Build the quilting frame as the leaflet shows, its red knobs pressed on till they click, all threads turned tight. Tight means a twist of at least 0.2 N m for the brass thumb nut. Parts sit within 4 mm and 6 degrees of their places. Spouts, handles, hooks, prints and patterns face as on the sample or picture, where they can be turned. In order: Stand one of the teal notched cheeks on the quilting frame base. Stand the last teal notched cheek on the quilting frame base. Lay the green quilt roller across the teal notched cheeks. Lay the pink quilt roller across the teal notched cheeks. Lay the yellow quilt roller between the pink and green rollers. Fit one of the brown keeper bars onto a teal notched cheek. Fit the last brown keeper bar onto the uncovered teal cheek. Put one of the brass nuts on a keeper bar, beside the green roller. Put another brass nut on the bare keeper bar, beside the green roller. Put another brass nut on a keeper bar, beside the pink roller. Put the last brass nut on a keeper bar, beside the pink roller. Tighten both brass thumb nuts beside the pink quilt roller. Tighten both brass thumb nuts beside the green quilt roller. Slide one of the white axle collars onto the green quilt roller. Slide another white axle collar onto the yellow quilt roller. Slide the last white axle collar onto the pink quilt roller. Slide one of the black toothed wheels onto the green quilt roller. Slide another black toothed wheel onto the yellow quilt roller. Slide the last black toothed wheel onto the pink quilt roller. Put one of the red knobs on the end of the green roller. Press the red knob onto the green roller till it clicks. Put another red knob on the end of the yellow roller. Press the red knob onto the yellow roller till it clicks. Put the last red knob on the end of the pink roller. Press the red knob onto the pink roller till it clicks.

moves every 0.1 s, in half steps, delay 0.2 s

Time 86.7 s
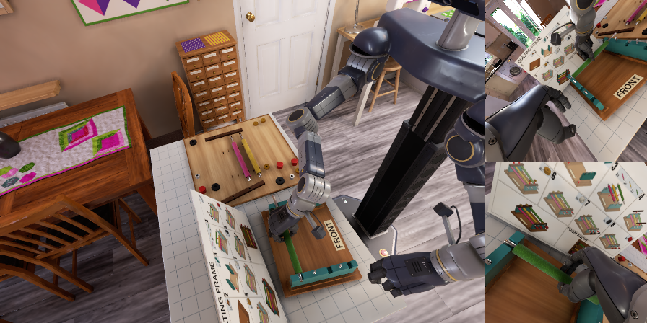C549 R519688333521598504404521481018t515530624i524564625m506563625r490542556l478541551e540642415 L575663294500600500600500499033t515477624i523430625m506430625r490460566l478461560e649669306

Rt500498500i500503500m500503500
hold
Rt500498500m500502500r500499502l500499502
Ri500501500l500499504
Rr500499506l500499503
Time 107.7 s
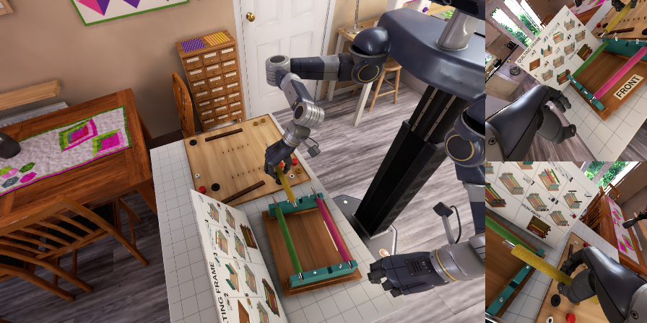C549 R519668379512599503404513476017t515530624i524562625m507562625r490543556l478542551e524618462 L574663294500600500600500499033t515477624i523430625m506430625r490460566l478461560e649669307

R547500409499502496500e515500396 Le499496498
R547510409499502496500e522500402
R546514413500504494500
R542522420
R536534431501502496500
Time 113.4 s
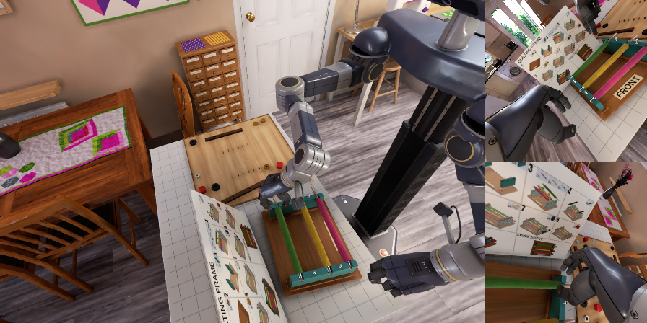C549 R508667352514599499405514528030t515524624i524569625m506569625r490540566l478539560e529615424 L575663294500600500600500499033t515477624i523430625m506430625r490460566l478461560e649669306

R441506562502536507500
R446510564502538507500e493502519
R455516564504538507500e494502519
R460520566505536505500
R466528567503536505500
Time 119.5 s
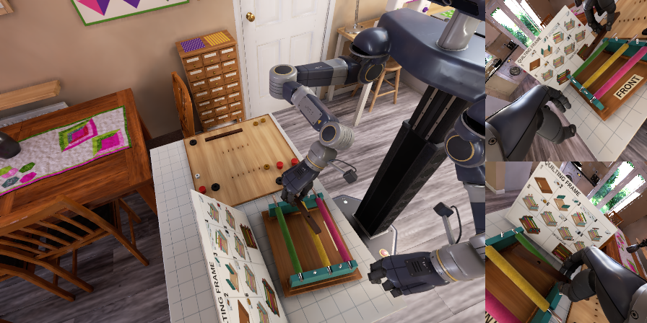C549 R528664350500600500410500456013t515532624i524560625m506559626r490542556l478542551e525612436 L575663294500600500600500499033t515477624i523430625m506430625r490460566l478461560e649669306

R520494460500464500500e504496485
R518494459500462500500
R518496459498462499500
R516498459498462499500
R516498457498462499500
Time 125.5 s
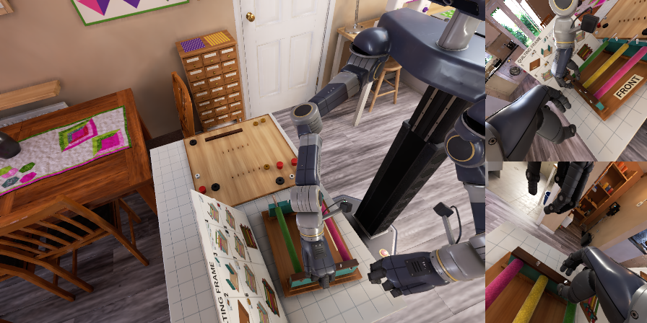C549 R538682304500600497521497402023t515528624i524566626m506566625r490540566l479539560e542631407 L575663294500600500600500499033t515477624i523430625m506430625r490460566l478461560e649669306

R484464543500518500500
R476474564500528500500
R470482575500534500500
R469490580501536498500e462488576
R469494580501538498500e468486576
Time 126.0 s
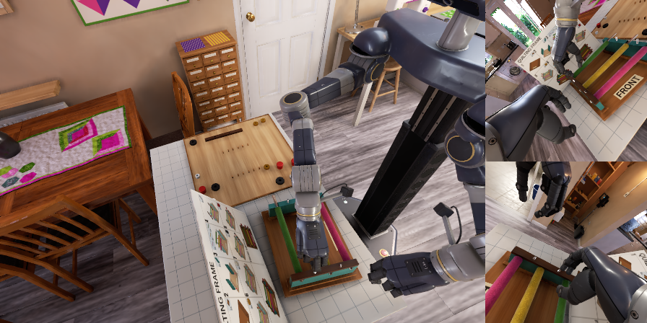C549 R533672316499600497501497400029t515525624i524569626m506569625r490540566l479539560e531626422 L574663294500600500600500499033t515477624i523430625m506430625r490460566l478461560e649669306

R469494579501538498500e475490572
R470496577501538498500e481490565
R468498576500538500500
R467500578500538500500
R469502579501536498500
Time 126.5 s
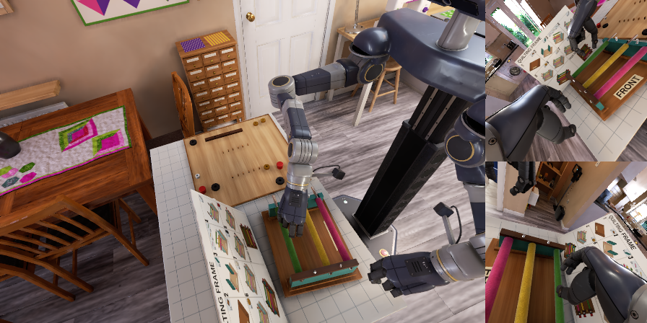C549 R525672335499600497469496405029t515525624i524569626m506569625r490540566l479539560e525624439 L575663294500600500600500499033t515477624i523430625m506430625r490460566l478461560e649669306

R470502577501536498500e497498555
R468500576501538498500e498492549
R468500576501538498500
R470502577502538501500
R470504577502538501500
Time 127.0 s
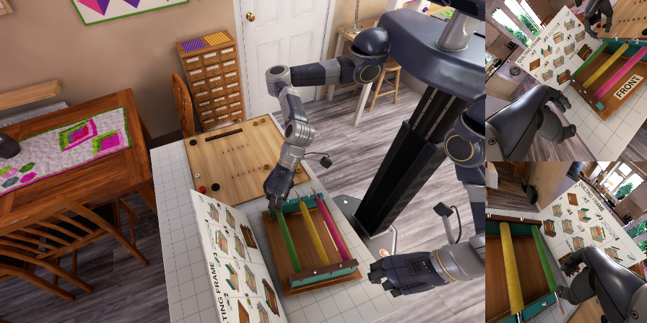C549 R514672358499600497434497425029t515525624i524569626m506569625r490540566l479539560e524624459 L575664294500600500600500499033t515477624i523430625m506430625r490460566l478461560e649669306

R468504574501536498500e507502548
R468504574501536498500e508496546
R468504576500538500500e509498540
R470504577500538500500e511502541
R470504575502536499500e511504541
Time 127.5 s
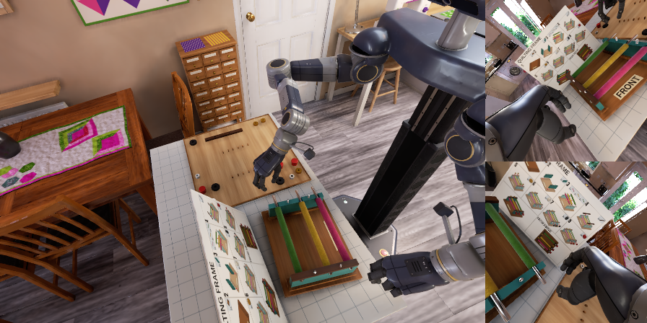C549 R506673376498600498414497449029t515525624i524569626m506569625r490540566l479539560e525624469 L575663294500600500600500499033t515477624i523430625m506430625r490460566l478461560e649669306

R468504574502536499500e512506532
R468504574500538500500e513504535
R470504575500538500500e513502533
R470506575500538500500e514504531
R468506574500538500500e514502531
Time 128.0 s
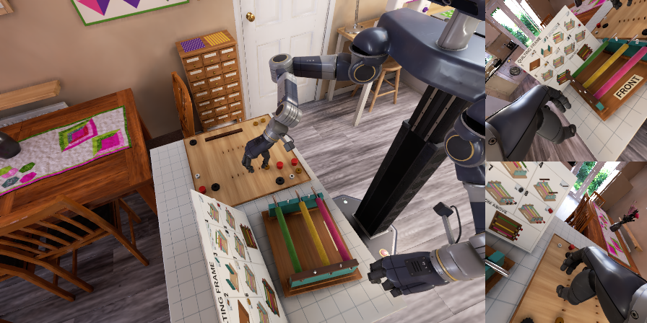C549 R497675397498600498401498483029t515525624i524569626m506569625r490540566l479539560e529625481 L574663294500600500600500499033t515477624i523430625m506430625r490460566l478461560e649669306

R468506576502538501500
R468506574502536499500
R470506575501536498500
R470506575500538500500e514502525
R470508575500538500500e511496520
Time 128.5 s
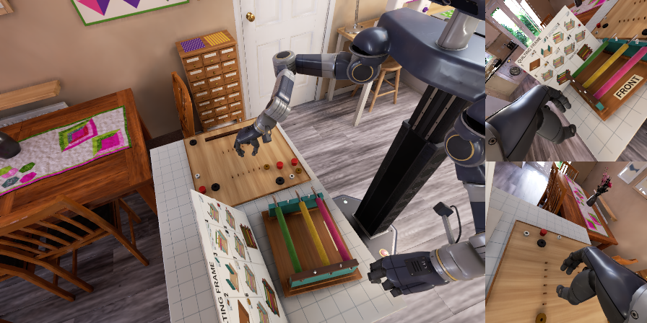C549 R488677417499600499402499519029t515525624i524569626m506569625r490540566l479539560e533626489 L574663294500600500600500499033t515477624i523430625m506430625r490460566l478461560e649669306

R468508576500538500500
R468506576500538500500
R468508574500536500500
R468510574502536501500e506502508
R470510577502538499500e504496507
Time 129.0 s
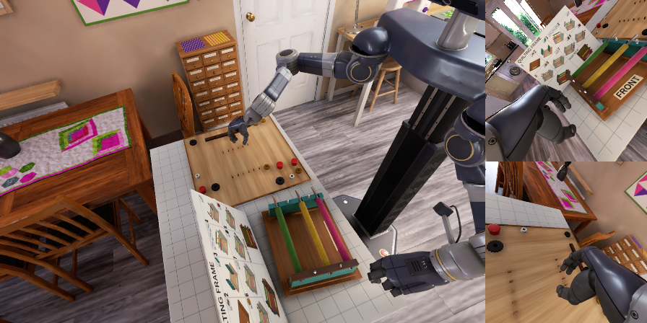C549 R479679438499600499415500552029t515525624i524569626m506569625r490540566l479539560e537628495 L574663294500600500600500499033t515477624i523430625m506430625r490460566l478461560e649669306

R470510577500538500500
R468512576500538500500
R468514576500536500500
R468514576500536500500e497502495
R467518578500538500500e494498492
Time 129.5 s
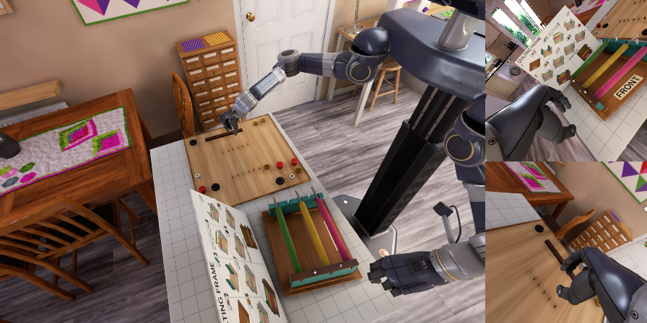C549 R470682459500600500439500579029t515525624i524569626m506569625r490540566l479539560e539629497 L574663294500600500600500499033t515477624i523430625m506430625r490460566l478461560e649669306

R468522576502536501500
R473528567502532501500
R482534549500524500500
R491528531500514500500
R497512512
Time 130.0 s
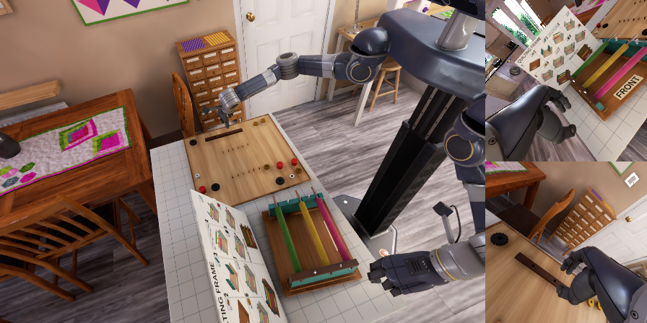C549 R461689479500600500468500595029t515525624i524569626m506569625r490540566l479539560e537631495 L574663294500600500600500499033t515477624i523430625m506430625r490460566l478461560e649669306

hold
hold
hold
hold
hold
R502500499
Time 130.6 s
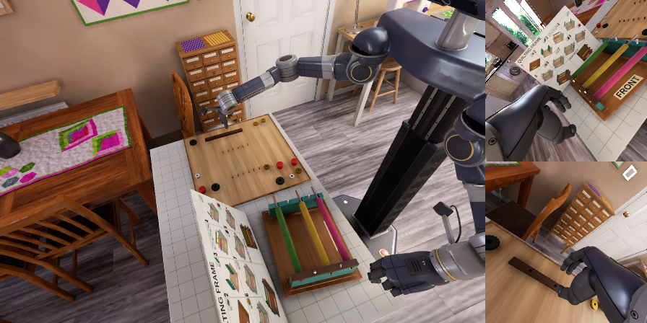C549 R460692481500600500471500596029t515525624i524569626m506569625r490540566l479539560e537633493 L574663294500600500600500499033t515477624i523430625m506430625r490460566l478461560e649669306

hold
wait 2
R502510501
R502520501
R502514501
hold
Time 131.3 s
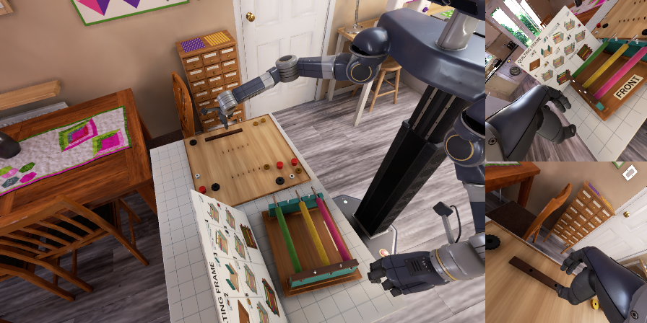C549 R460693481500600500471500596029t515525624i524569626m506569625r490540566l479539560e537633493 L574663294500600500600500499033t515477624i523430625m506430625r490460566l478461560e649669306

R502498501
hold
R502500501
R502506501
R502514501
R504524501
R504532501e496510491
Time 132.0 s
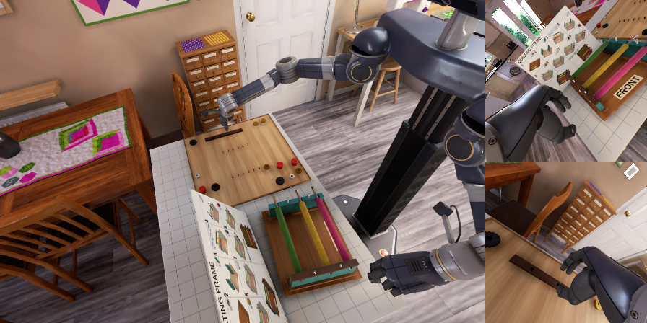C549 R460696481500600500471500596029t515525624i524569626m506569625r490540566l479539560e537635492 L574663294500600500600500499033t515477624i523430625m506430625r490460566l478461560e649669306

R502534501e498510491
R502530501t500505500i500495500m500496500e500512492
R502524501t500512500i500488500m500488500
R502518499t501506499i499496499m500497499l500500499
Rt500502500i499496500m500498500
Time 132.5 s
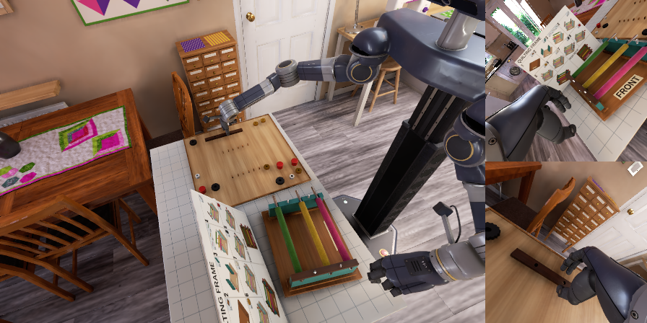C549 R460705481500600500471500596024t515527624i524566626m506566625r490540566l479539560e537638491 L574663294500600500600500499033t515477624i523430625m506430625r490460566l478461560e649669306

R502502501t501505499i499495499m500497499
Rt501513497i499491498m499492498r500500498l500501498
Rt502521493i498488496m499489496r500500497l501500497
Rt502521492l501500497
Rt503522492i498488496m500490496r500500497l501500497
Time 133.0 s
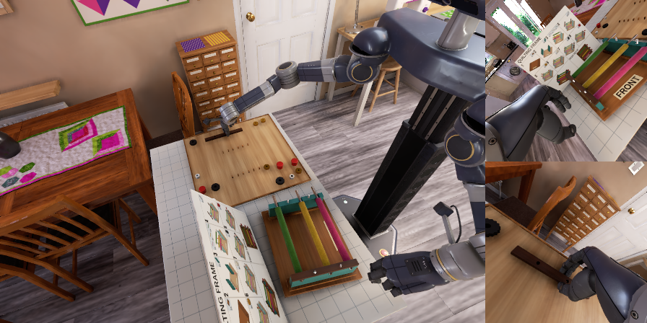C549 R460706481500600500471500596014t515532624i524560626m506561625r491540565l479539558e537639490 L575663294500600500600500499033t515477624i523430625m506430625r490460566l478461560e649669306

Rr500500497
Rl500500498
R502500501r499500497l500500498
R502490501
R502478501t502521492r500501497l500501498
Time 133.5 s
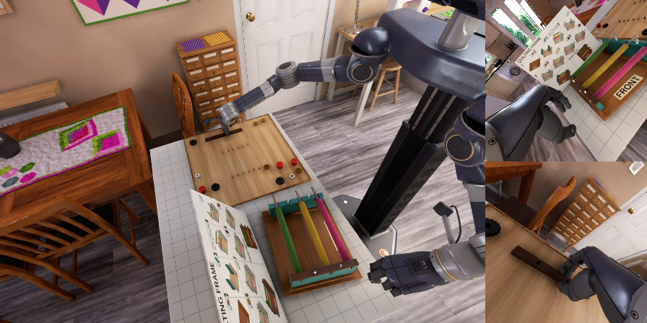C549 R460706481500600500471500596013t515533624i524560626m507560625r491540561l479539555e537639490 L575663294500600500600500499033t515477624i523430625m506430625r490460566l478461560e649669306

R501458496500496500500
R501442488500490500500
R503432474500480500500r499501499l500501499e499468516
R503432461500470500500e499464516
R503440453500464500500e499470512
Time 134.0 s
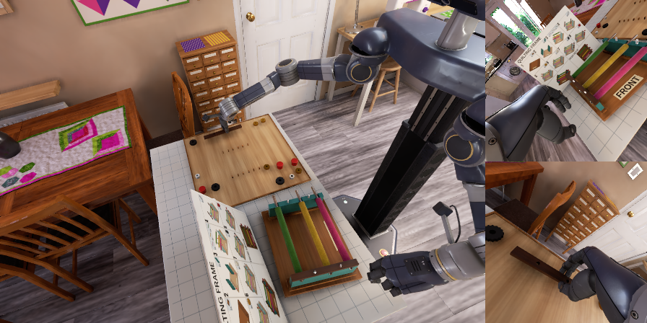C549 R460696479500600500466500594013t514533624i524560626m507561625r491541557l479540552e537634493 L574663294500600500600500499033t515477624i523430625m506430625r490460566l478461560e649669306

R506446450500464500500r500502499l500501499e501476511
R509452448500464500500e505482512
R510456449500464500500e502480509
R513462448498464499500e504484509
R515464448498462499500e502484507
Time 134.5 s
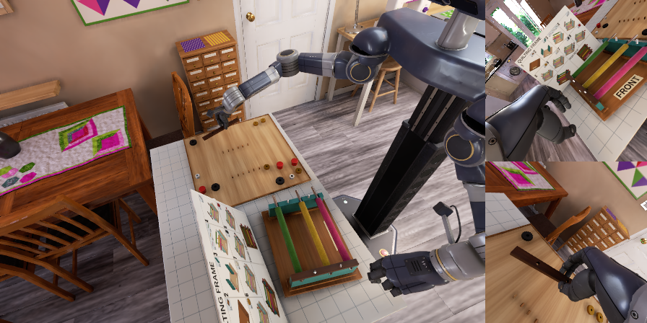C549 R461681465500600501437500577013t514533624i524560626m507561625r490543556l478542551e538627497 L574663294500600500600500499033t515477624i523430625m506430625r490460566l478461560e649669306

R517468447500462500500e501484504
R517468447500464500500e501486504
R519470447500464500500e499488502
R522472446500464500500e498490499
R522476446498464499500e497492497
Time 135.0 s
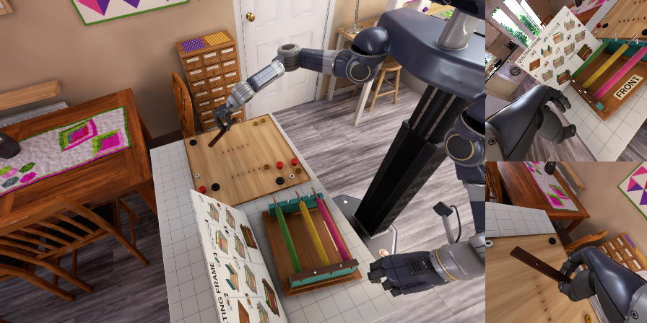C549 R465673452500600500416500554013t514533624i524560626m507561625r490543556l478542551e538623498 L574663294500600500600500499033t515477624i523430625m506430625r490460566l478461560e649669306

R524478446498464499500e497492497
R526478447498462499500e500494500
R526478447500462500500e497492497
R526482447500464500500i498489496m499489495e495496495
R528484446500464500500e495498495
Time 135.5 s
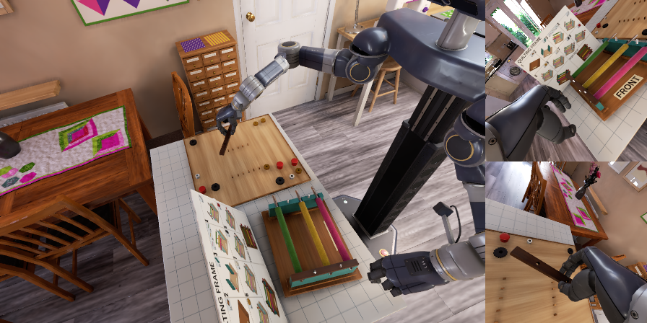C549 R471666437500600500402500521013t514533624i524560626m507561625r490543556l478542551e538621499 L574663294500600500600500499033t515477624i523430625m506430625r490460566l478461560e649669306

R530484446498464499500e495494495
R529486448498464499500
R529486448500464500500
R531488449500464500500
R534490447498462499500
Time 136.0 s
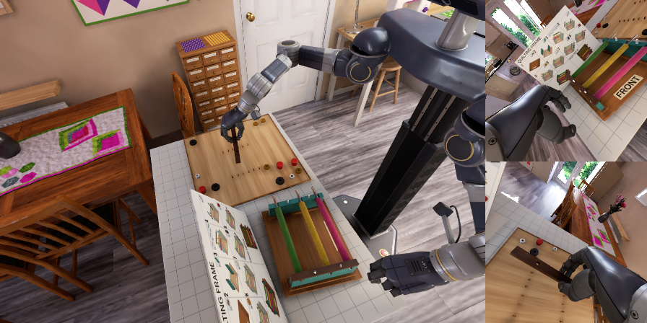C549 R479662421500600501401500483013t514533624i524560626m507561625r490543556l478542551e537619497 L574663294500600500600500499033t515477624i523430625m506430625r490460566l478461560e649669306

R533492449498462499500e493500490
R533492449500464500500e490498485
R535494450500464500500e490500485
R537496450498464499500
R537496452500464500500
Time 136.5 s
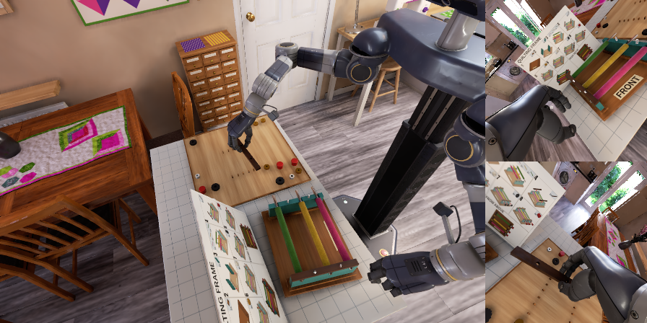C549 R486660407500600501412501453013t514533624i524560626m507561625r490543556l478542551e535620494 L574663294500600500600500499033t515477624i523430625m506430625r490460566l478461560e649669306

R537496450500464500500
R538498453498464499500
R540500453498464499500e490506478
R540502453500464500500e487500473
R540504455500464500500
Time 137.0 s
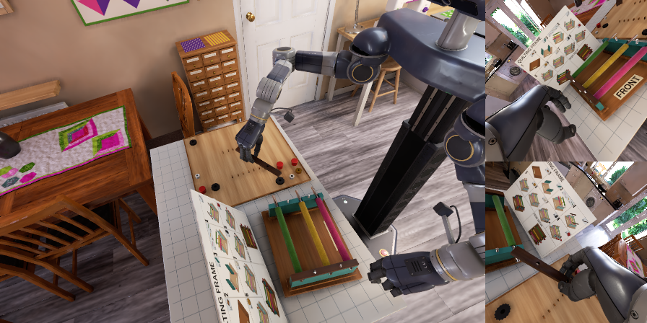C549 R497659392500600500436500423013t514533624i524560626m507561625r490543556l478542551e531621487 L574663294500600500600500499033t515477624i523430625m506430625r490460566l478461560e649669306

R540504455500462500500
R541506458500462500500
R543508458498464499500
R543510458498464499500
R545512461500464500500e490506464
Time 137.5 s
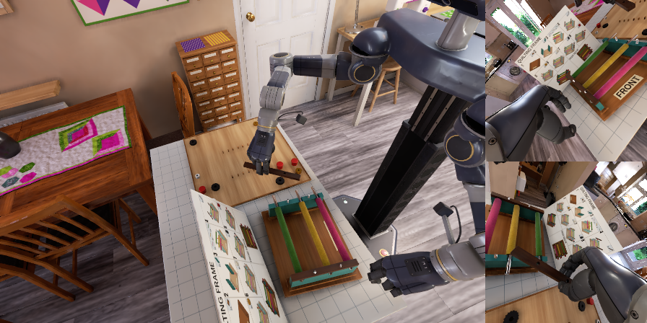C549 R508661379500600501467501406013t514533624i524560626m507561625r490543556l478542551e528624479 L574663294500600500600500499033t515477624i523430625m506430625r490460566l478461560e649669306

R546516463500464500500
R545518465498464499500
R547526468498464499500
R544532471500466500500
R532542482500476500500
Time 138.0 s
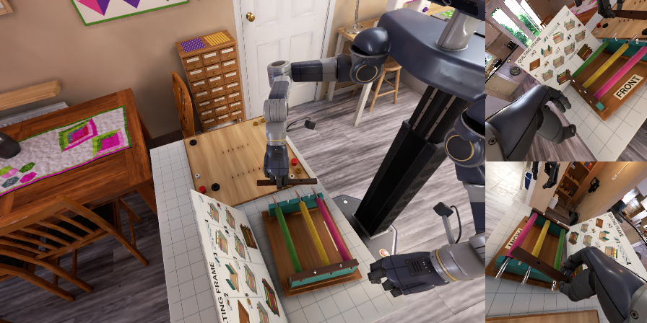C549 R519665369500600500498500400013t514533624i524560626m507561625r490543556l478542551e526627471 L575663294500600500600500499033t515477624i523430625m506430625r490460566l478461560e649669306

R521546491500486500500e503522488
R511530499500494500500
hold
hold
R501498502
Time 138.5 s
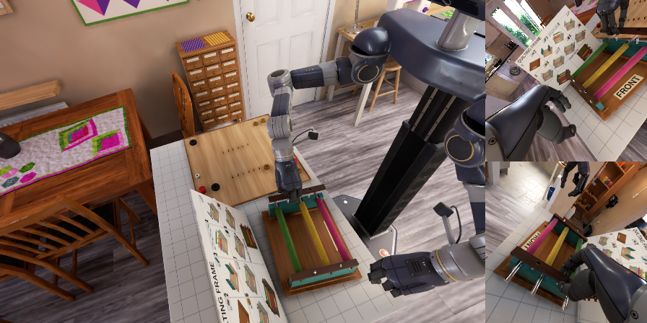C549 R526675364500600501518501402013t514533624i524560626m507561625r490543556l478542551e526633466 L575663294500600500600500499033t515477624i523430625m506430625r490460566l478461560e649669306

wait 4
R501498504t502520493i499490496m499488494
hold
hold
hold
R502510501
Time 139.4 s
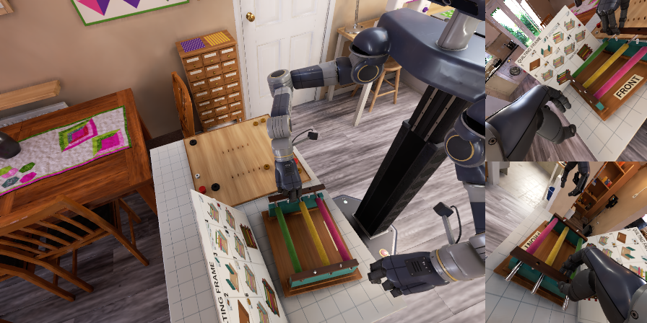C549 R526675364500600501517501402013t514533624i524560625m507560625r490543556l478542551e526633466 L575663294500600500600500499033t515477624i523430625m506430625r490460566l478461560e649669306

R502518501
R501514502500498500500
hold
hold
hold
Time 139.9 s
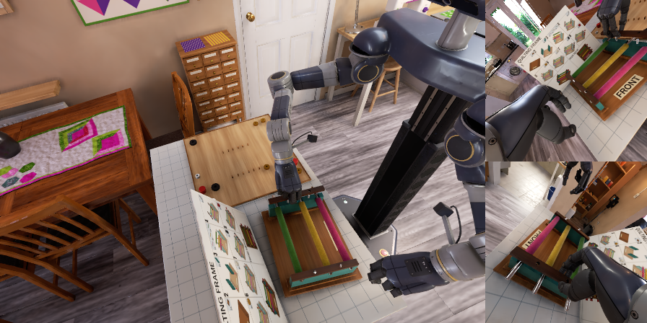C549 R526678364500600501518501402013t514532624i525560625m507560625r490543556l478542551e527635466 L574663294500600500600500499033t515477624i523430625m506430625r490460566l478461560e649669306

R502498501499504502500
R503500497498506501500
R502506499
R501514502
R501518502
R501520502
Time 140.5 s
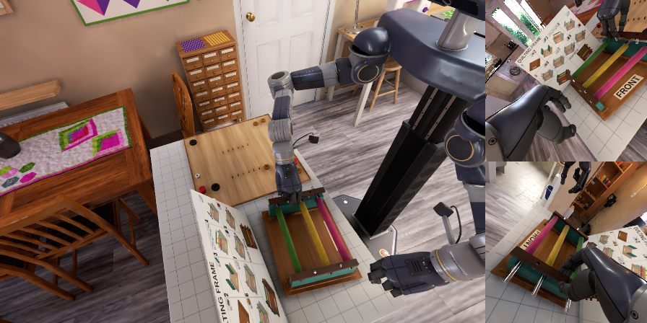C549 R526678364499600500516500401013t514532624i525560625m507560625r490543556l478542551e527635466 L575663294500600500600500499033t515477624i523430625m506430625r490460566l478461560e649669306

R501520502
R501518502
R501510502
hold
hold
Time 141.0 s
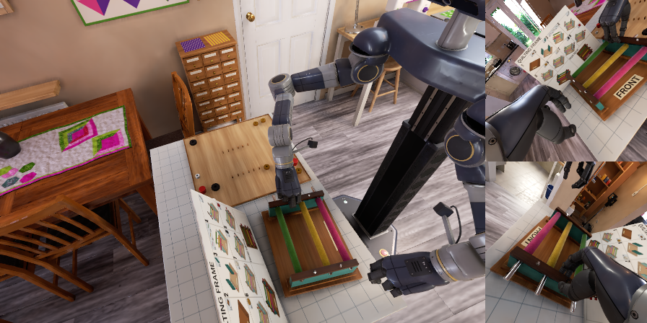C549 R526684364500600500516500401013t514532624i525560625m507560625r490543556l478542551e528639466 L575663294500600500600500499033t515477624i523430625m506430625r490460566l478461560e649669306

R504500501
Rt502516495i499493498m499491496
Rt501505499i500498500m500497499
R501498502t500499500i500501500m500501500
Rt500498500i500502500m500502500
Rt500497500i500503500m500503500
Rt500497500i500504500m500503500
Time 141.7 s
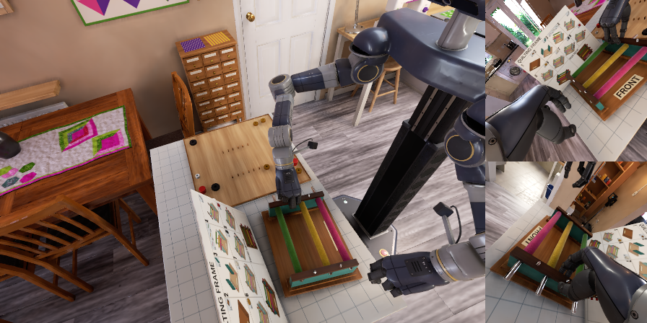C549 R526684364499600500516500401016t514531624i525561626m507562625r490543556l478542551e528639466 L575663294500600500600500499033t515477624i523430625m506430625r490460566l478461560e649669306

hold
Ri499502500m500502500r500498504l500498504
Rt501500500r500499504l500499503
Rr500498507l501498506
Rl501499503
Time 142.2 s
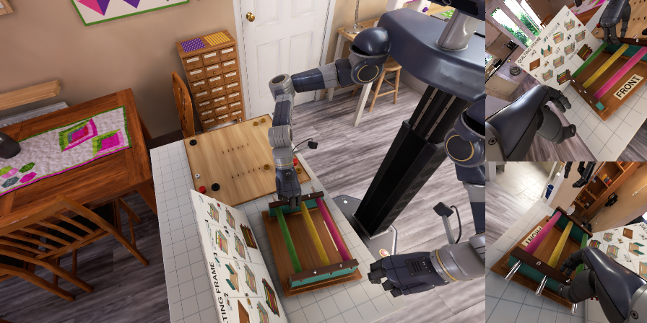C549 R526684364499600500516500401023t514527624i525565626m507565625r490542557l478541551e528639466 L575663294500600500600500499033t515477624i523430625m506430625r490460566l478461560e649669306

Rr500500503l500500503
Rr500500502l500500502
R501496502r500500502
R501488502
R501476502t500497500i500504500m500504500r500500502l500500501e494482500
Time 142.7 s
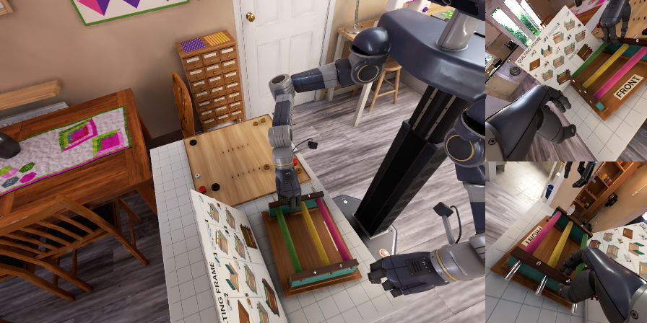C549 R526684364499600500516500401023t515528624i524565626m507566625r490541564l478540558e528639466 L575663294500600500600500499033t515477624i523430625m506430625r490460566l478461560e649669306

R501462504t500493500i500508500m500507500r500500501
R498454514
R493458540500502500500
R487468567500504500500l501499501
R482478591500504500500e523498579
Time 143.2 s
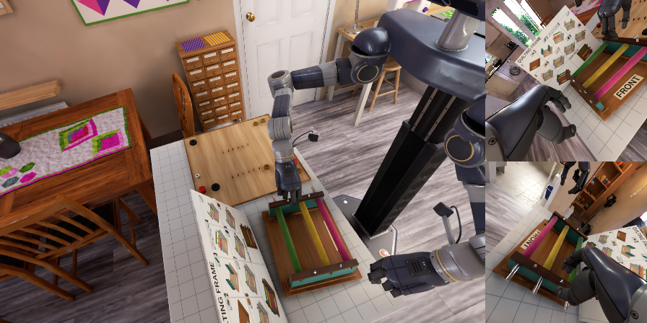C549 R526676366499600500516500401036t515522624i524573626m507572625r490540566l478540559e527635467 L575663294500600500600500499033t515477624i523430625m506430625r490460566l478461560e649669306

R480488605500506500500e533500588
R479496610e543506591
R479500610501504498500e549512583
R477502610501506498500e555512576
R477504608e559512571
